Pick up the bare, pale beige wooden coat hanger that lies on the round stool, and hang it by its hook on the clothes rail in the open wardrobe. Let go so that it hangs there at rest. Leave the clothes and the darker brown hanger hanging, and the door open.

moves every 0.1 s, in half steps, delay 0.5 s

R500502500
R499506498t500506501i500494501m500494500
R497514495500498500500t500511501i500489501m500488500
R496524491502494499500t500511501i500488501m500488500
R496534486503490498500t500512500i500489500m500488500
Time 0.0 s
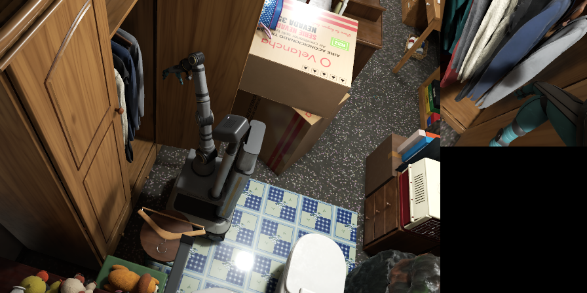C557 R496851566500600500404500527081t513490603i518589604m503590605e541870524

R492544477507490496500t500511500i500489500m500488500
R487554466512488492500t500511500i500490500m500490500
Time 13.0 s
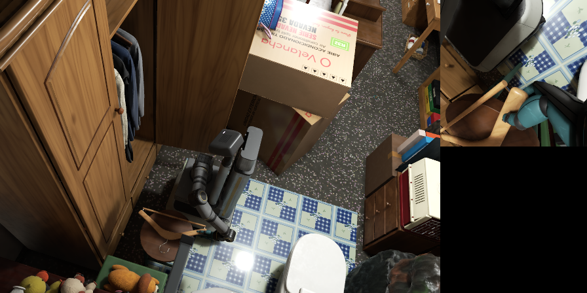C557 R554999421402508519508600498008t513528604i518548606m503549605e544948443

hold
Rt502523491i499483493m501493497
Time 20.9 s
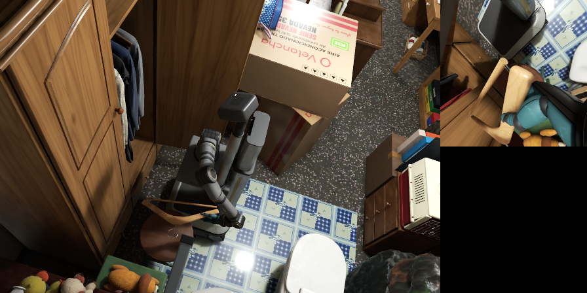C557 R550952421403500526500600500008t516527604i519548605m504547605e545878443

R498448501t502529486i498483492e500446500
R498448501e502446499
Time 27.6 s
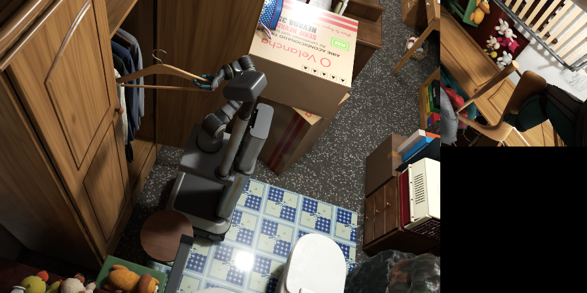C557 R520770497402509518483515403008t511528604i516548605m504549605e592827545

Ri503481491m500492496
hold
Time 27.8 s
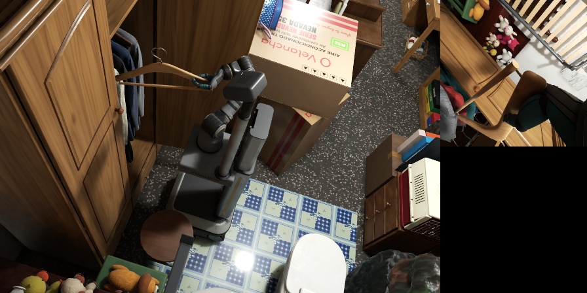C557 R519769497402507519482514403008t511528604i516548605m504549605e592827545

hold
R483502511500502507500t503526488i500485494m501494497
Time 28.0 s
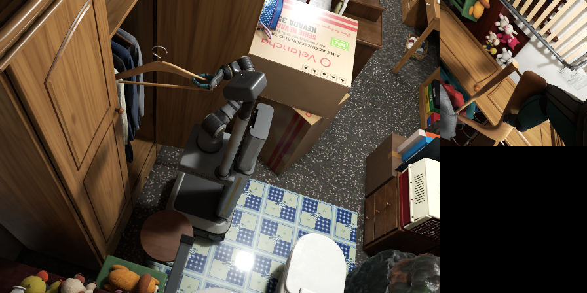C557 R519769497402507519482514403008t511528604i514549605m503549605e592827545

R468506524502508513500t503524490i500487495
R441512537503512522500t503523490i500488495m501495497
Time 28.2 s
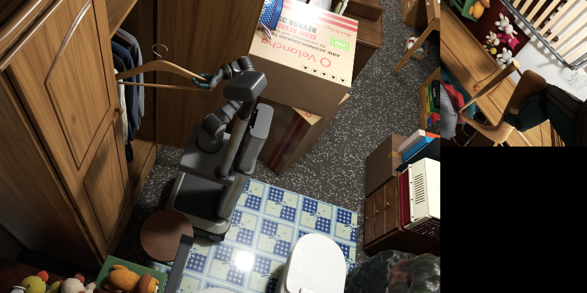C557 R519769497402507519482514403008t512528604i514549605m503548605e592827545

R423518547505518528500t503521491m501494497
R409528551504518531500i499489496e510532515
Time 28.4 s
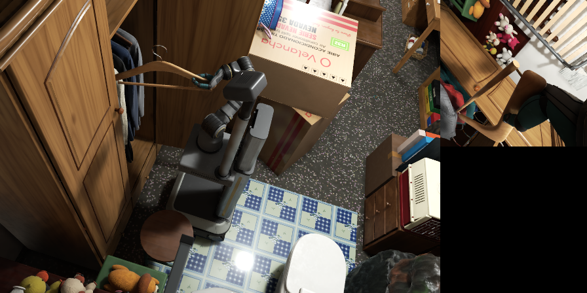C557 R519769497402507519482514403008t512528604i517548605m502548605e592827545

R405538552501518531500t502520492
R408552550500514524500i499490496
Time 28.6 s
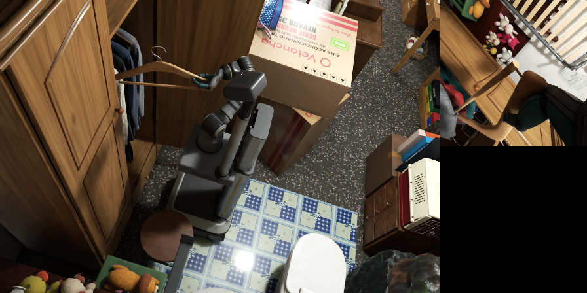C557 R518769498402505520481514403008t512528604i517549605m502549605e592828546

R411562547498512518500
R416570544497508509500t502519492
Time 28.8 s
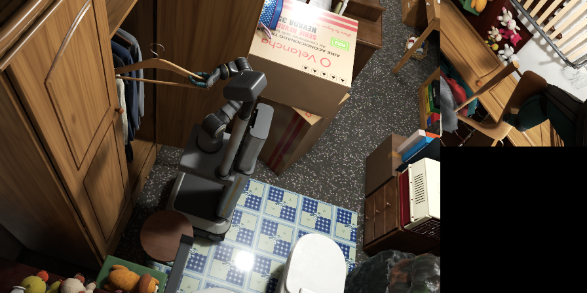C557 R513770502403499524476513404008t512528604i519549605m503549605e593831547

R415572538494506502500
R410558534491502489500
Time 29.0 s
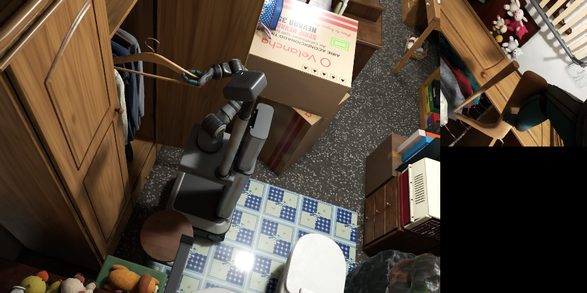C557 R505772506405490529470512405009t513528604i519549605m503550605e594833548

R401538532490502478500t502519493
R394518533489500469500
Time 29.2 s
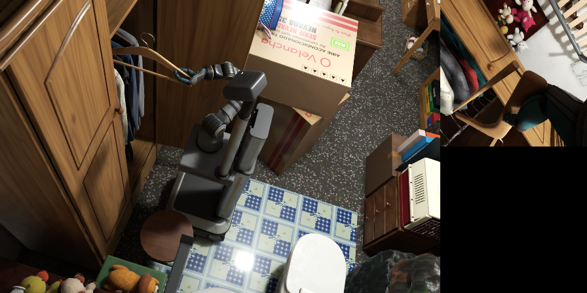C557 R497776511407483533465509407009t513528604i519549605m503549605e595836548

R389504531489500466500
R390498530489500466500
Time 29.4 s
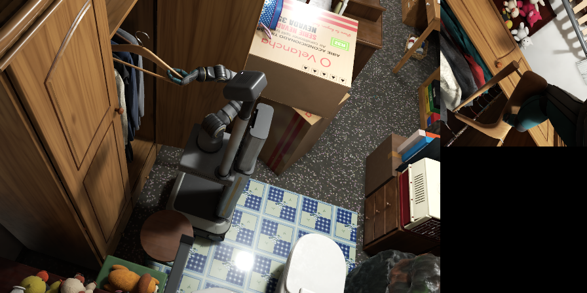C557 R489782515408481535463507407009t513528604i519549605m503549605e596836548

R392496529490502468500
R398496528493502471500
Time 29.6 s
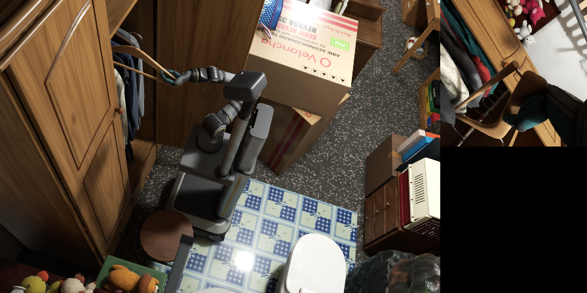C557 R482787517408486536462506407009t513528604i519549605m503549605e593833549

R404496526494500477500
R413494525495500482500
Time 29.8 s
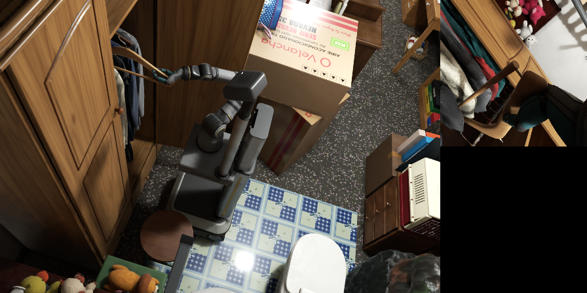C557 R472788520407496537463506407009t513528604i519549605m503549605e586826550

R421492522496500483500
R441492516497502488500
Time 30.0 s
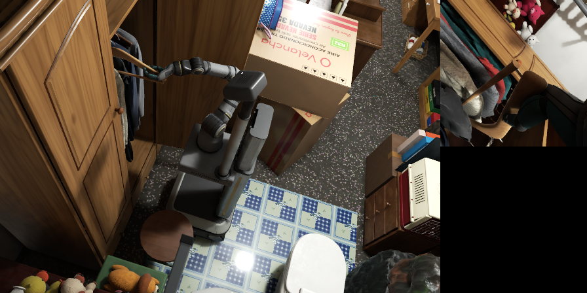C557 R463788523407507536464507407009t513528604i519549605m503549605e577820550

R461494510
R477496506498500497500
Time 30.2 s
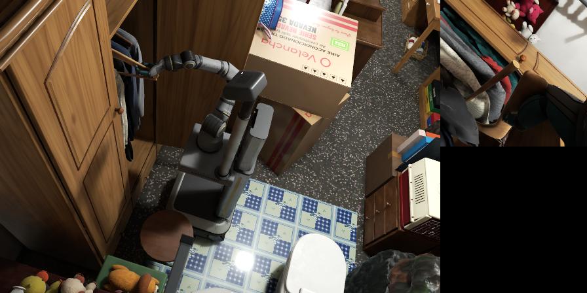C557 R454788525408516537464508407009t513528604i519549605m503549605e569815549

R486498504499500498500
R489500502
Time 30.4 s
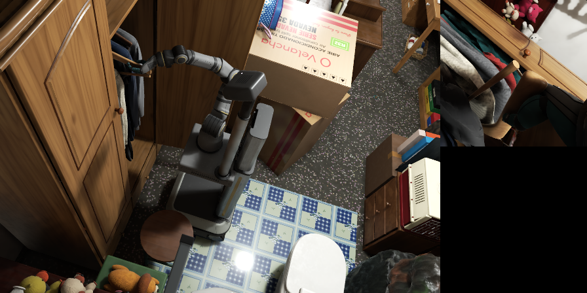C557 R448788527409521536465509407009t513528604i519549605m503549605e565814549

hold
R497500502
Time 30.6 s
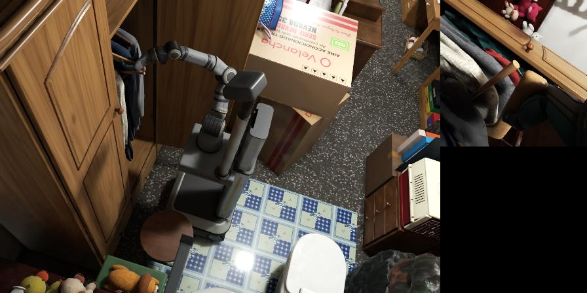C557 R442787529410526536465509407009t513528604i519549605m503549605e558811548

hold
R498502501500500500500
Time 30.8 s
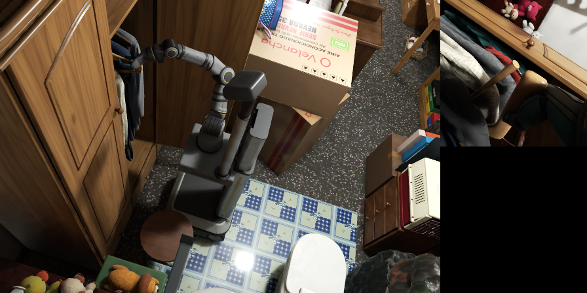C557 R440787529411528536465509407009t513528604i519549605m503549605e555810547

R500502500
hold
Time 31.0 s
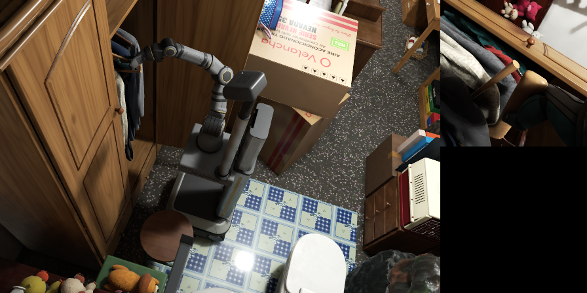C557 R439787530411528536465509407009t513528604i519549605m503549605e554810547

hold
R481502508499500503500
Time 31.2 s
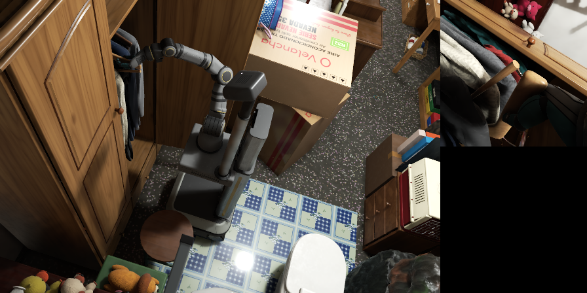C557 R439787530411528536465509407009t513528604i519549605m503549605e554810547

R461502514497498507500t503519492
R441502520
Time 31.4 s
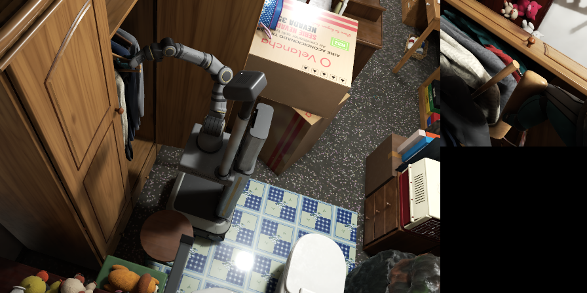C557 R439787530411528536465509407009t513528604i519549605m503549605e554810547

R432502521
R430502521499500503500
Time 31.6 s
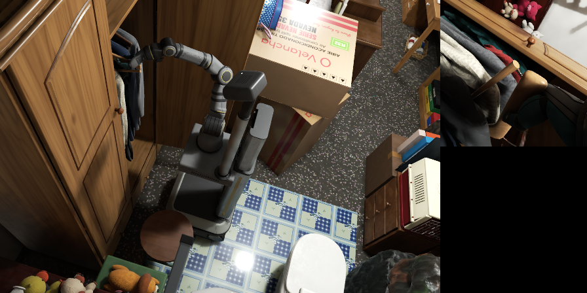C557 R439787530411528536465509407009t513528604i519549605m503549605e554810547

R429500519499500503500
R434494520
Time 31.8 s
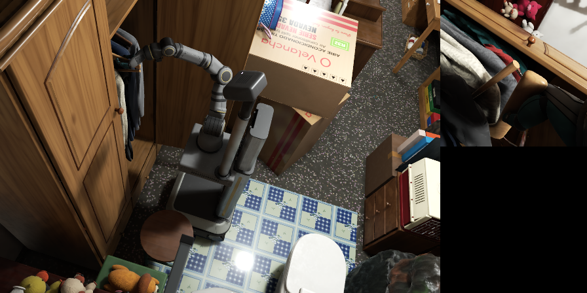C557 R436787531411528535466508407009t513528604i519549605m503549605e552810547

R440488518
R448480516
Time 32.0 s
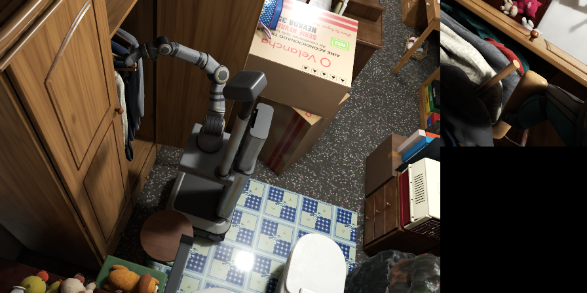C557 R430787533410527535466507406009t514528604i519549605m503549605e547811547

R453474512501500504500
R461466510502500506500
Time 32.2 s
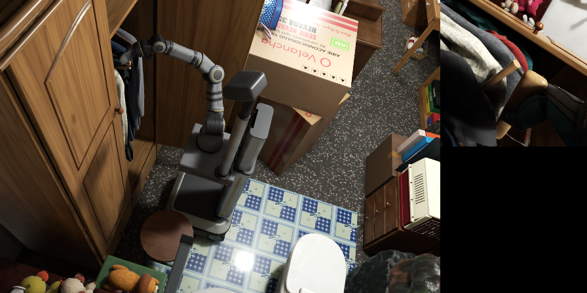C557 R424787534410527534466507406009t514528604i519549605m503549605e541811547

R468462510501500509500
R480456506502502511500
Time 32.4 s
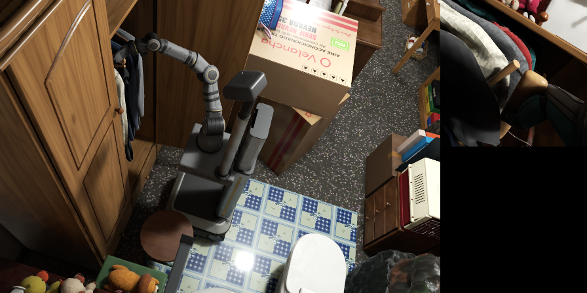C557 R419786536410527534466506406009t514528604i519549605m503549605e534812545

R491456504503502512500
R506460498
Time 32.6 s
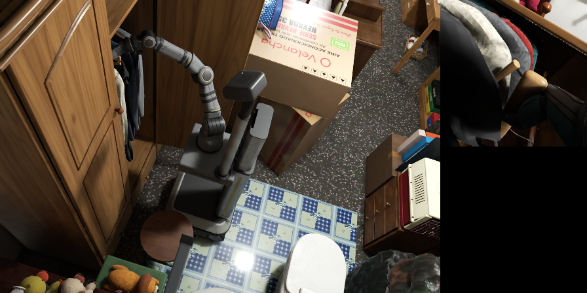C557 R415784537410527534466506406009t514528604i519549605m503549605e531812544

R518470495503500508500i498489496
R526484492503500508500
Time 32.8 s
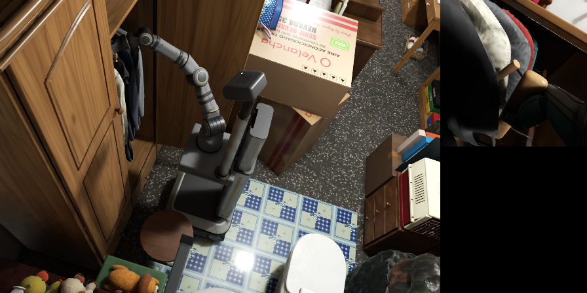C557 R411780538409525534466506406009t514528604i519549605m503549605e522814540

R529500493503500508500
R532514493503500508500
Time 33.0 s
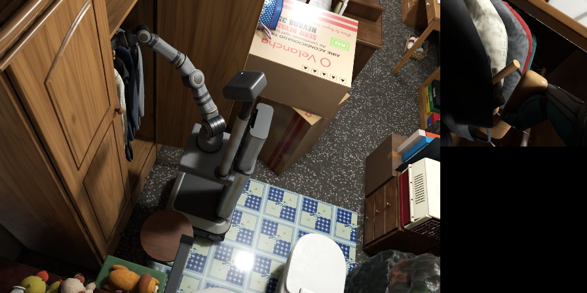C557 R410776538409522534466506406009t514528604i519549605m503549605e519814537

R530524492503500508500
R526530492501500509500
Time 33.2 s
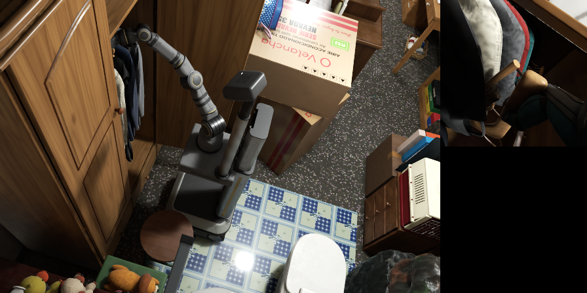C557 R411774538408520535466506406009t514528604i519549605m503549605e518814536

R522536493502500511500
R511540498503498512500
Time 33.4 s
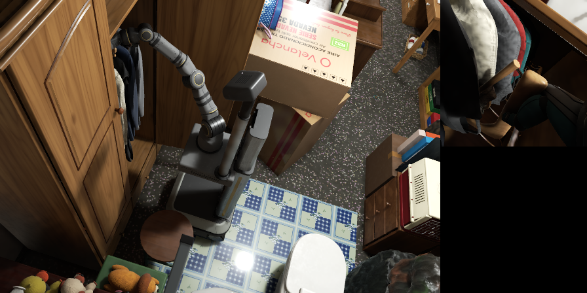C557 R413772537408518535465506406009t514528604i519549605m503549605e521813537

R499540503504498514500
R491540504504500517500
